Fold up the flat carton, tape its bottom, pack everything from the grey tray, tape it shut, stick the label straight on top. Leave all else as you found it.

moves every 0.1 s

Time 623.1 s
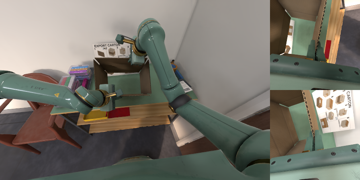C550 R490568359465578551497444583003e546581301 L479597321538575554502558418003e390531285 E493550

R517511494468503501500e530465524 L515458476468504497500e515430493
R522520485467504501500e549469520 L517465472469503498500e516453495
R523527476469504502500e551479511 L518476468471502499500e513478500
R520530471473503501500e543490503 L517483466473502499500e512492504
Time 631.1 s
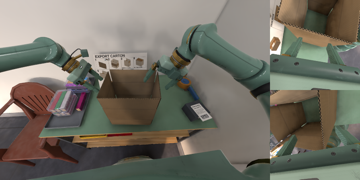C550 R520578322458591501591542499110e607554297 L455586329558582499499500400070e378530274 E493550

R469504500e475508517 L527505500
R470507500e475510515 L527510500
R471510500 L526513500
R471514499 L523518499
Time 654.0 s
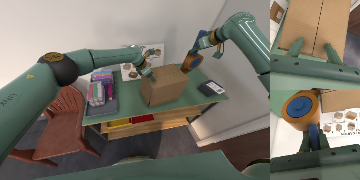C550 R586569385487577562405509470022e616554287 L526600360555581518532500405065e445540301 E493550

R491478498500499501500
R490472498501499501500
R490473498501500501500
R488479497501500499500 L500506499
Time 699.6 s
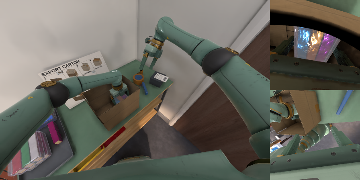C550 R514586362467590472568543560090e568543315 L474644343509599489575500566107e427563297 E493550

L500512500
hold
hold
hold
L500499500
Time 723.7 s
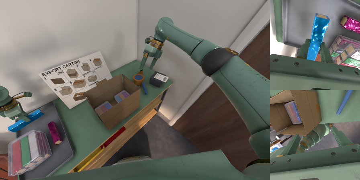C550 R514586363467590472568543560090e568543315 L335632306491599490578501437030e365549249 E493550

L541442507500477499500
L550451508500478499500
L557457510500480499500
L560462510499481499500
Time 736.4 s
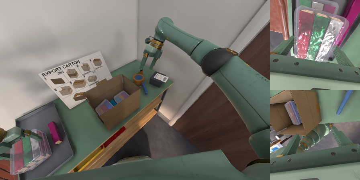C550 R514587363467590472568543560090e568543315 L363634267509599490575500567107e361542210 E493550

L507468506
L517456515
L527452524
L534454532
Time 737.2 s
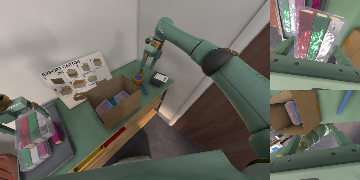C550 R514587363467590472568543560090e568543315 L385602288509599489575501566107e360538225 E493550

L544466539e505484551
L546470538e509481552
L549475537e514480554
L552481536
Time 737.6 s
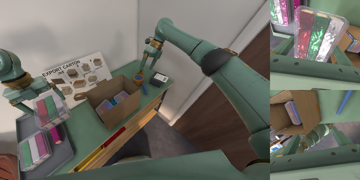C550 R514587363467590472568543560090e568544315 L404590304508599489575501566107e364532247 E493550

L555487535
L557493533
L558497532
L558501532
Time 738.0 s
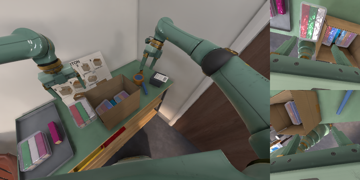C550 R514587363467590472568543560090e568543315 L427586318508599488575502566100e376526269 E493550

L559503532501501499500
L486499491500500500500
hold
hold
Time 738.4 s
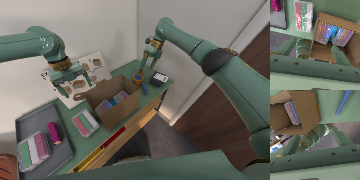C550 R514587363467590472568543559090e568543315 L430586319508599488575502566100e377525271 E493550

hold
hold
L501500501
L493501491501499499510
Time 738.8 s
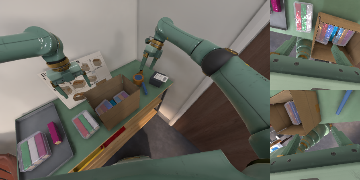C550 R514587363467590472568543559090e568543314 L430586319508599488575502566100e377525271 E493550

L482505477503498497500
L473510464504496496500
L469516457505495495500
L473527462505495495500
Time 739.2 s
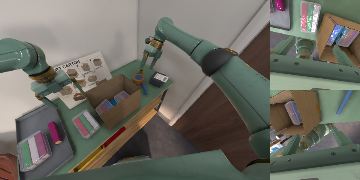C550 R514587363467590472568543560090e568543315 L420590307514599494572494570110e366530254 E493550

L484544476504495496500
L494557491503496497500
L501563500503497497500
L504560503503498497500
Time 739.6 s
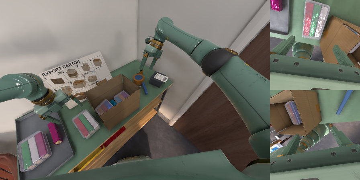C550 R514587363467590472568543560090e568543315 L417612301519598500567487573110e363540245 E493550

L505553504503498498500
L503539503
L502520502
hold
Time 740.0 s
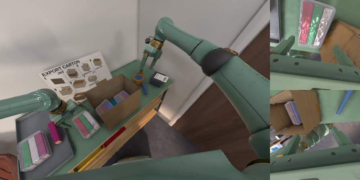C550 R514587363467590472568543560090e568543315 L418629302521598503565484574110e364546249 E493550

hold
hold
L495518503500499499500
L491536506
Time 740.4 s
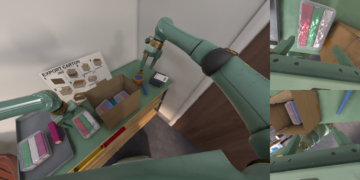C550 R514587363467590472568543560090e568543315 L417633303522598503564483575110e364547250 E493550

L492540505501500499500e506514510
L497531503e506510510
L502517504
L506507506499500501500
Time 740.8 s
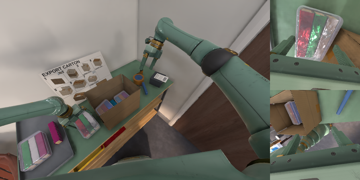C550 R514587363467590472568543560090e568543315 L416645305523597504564482574110e367552254 E493550

L505505505496501504500
L503508502493501507500
L502510500492501508500
L501509500493501507500
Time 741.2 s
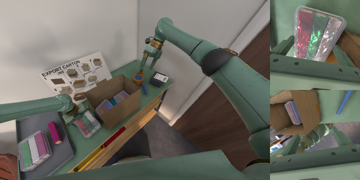C550 R514587363467590472568543560090e568543315 L417648306513599494567496574110e371554261 E493550

L501505500495501504500
L500501499498501502490
hold
hold
hold
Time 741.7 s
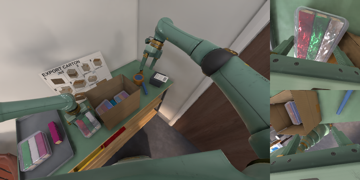C550 R514587363467590472568543560090e568543315 L417649306511599491567500574107e373554265 E493550

hold
hold
L500482500
L499463500
L497444500
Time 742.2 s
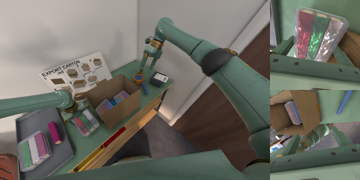C550 R514587363467590472568543560090e568543315 L417640306510599491568500574107e372551263 E493550

L495435499500501500500
L491430499500502500500
L487431499499502499500
L483431499499502499500
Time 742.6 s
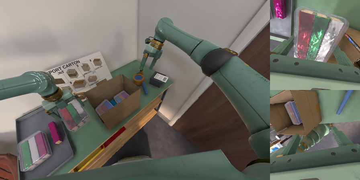C550 R514587363467590472568543560090e568543315 L412611306511599491569499572107e366539255 E493550

L484433501500502500500
L499439510500502500500
L520448520500502500500
Re501500500 L541466529499502500500e523476542
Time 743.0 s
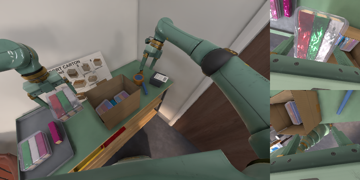C550 R514587363467590472568543560090e568543315 L415588311511599490572499570107e367530255 E493550

L555484533500502500500
L561496534500502500500
L563498533501502500500
L563499533
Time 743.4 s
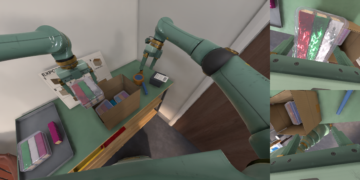C550 R514587363467590472568543560090e568543315 L440586325509599489574500568107e382524276 E493550

L563500533501501499500
L562500533501502499500
L561500533
L555500529
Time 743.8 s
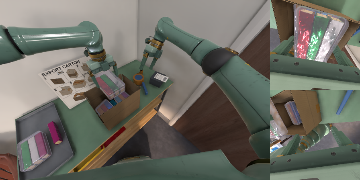C550 R514587363467590472568543560090e568543315 L465587339509599489575500566107e405524293 E493550

L546499524501501499500
L528499514
hold
hold
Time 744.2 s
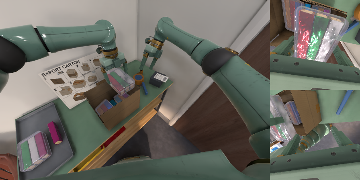C550 R514587363467590472568543560090e568543315 L474587344510599490575499566107e418525298 E493550

hold
hold
hold
L500518500
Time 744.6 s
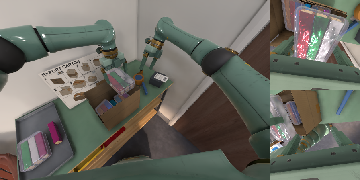C550 R514587363467590472568543560090e568543315 L474588344510599490575499566107e418525298 E493550

L500538500
L500552499
L500555499
L500556499500501500500
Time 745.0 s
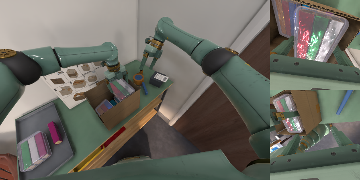C550 R514587363467590472568543560090e568543315 L475610344510599489576499566107e419537299 E493550

L499554498
L499547499
L500538499
L500528499
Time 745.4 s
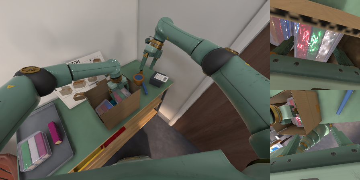C550 R514587363467590472568543560090e568543315 L475628344510599489576499565107e422549299 E493550

L500521499
L500511499
hold
hold
hold
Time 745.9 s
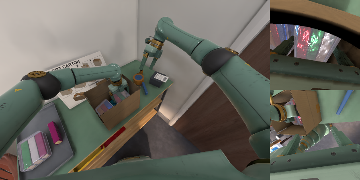C550 R514587363467590472568543560090e568543315 L474633344510599490576499565107e423553299 E493550

L500500500500500500514
hold
L501496497502499495500
L501491496505498490500
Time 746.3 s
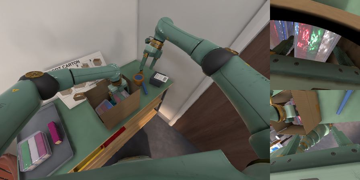C550 R514587363467590472568543560090e568543315 L475632343514599492575495566110e422553298 E493550

L500488496507497486500
L501488497507497485490
L505492501505498489500
L509497506503499495479
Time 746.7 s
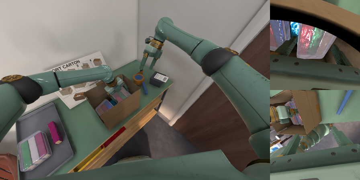C550 R514587363467590472568543560090e568543315 L476628343531595501570476567089e410554295 E493550

L511500508
L510501507
L506501504
L501499500500500500471
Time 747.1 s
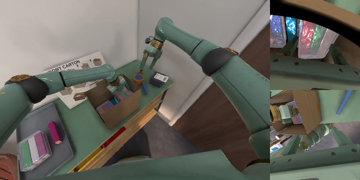C550 R514587363467590472568543560090e568543315 L479628346531595501570476567075e414555296 E493550

L493490493498501504500
L483480484495502508460e491476501
L469480471493503514500
L459488462492503517500
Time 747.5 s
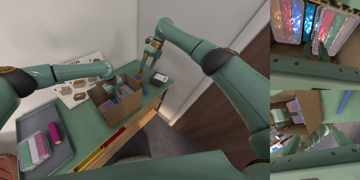C550 R514587363467590472568543560090e568543315 L470622337517598494575491566020e410547296 E493550

L458502462494502512500
L465512469
L479512481
L492505492499500501500
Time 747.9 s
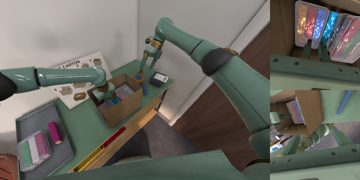C550 R514587363467590472568543560090e568543315 L459626327510599490576498565020e400545291 E493550

hold
hold
L501478501500500500520
L502456503
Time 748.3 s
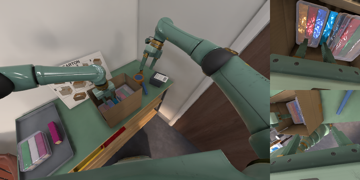C550 R514587363467590472568543560090e568543315 L459620327510599490576499565040e400543291 E493550

L504440504
L503436503500500500516
L492438499
L477445493499500500500
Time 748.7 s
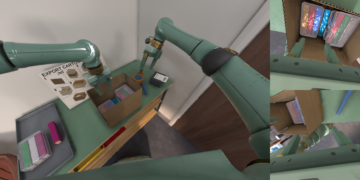C550 R514587363467590472568543560090e568543315 L457595328510599491576499565056e397528289 E493550

L458464484
L444484478
L436495475499499500500
L435498474
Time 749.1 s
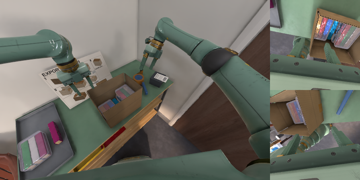C550 R514587363467590472568543560090e568543315 L434588320511599490575498566056e381524276 E493550

L436502473499499501500
L438507473
L439515472499499501500
L441524471
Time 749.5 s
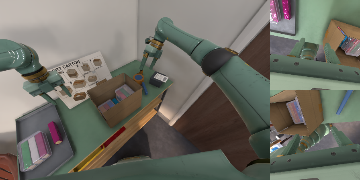C550 R514587363467590472568543560090e568543315 L409592309510599490574499567056e367529255 E493550

L446533471500499501500
L451539471500499501500
L454544472
L457546473499499501500
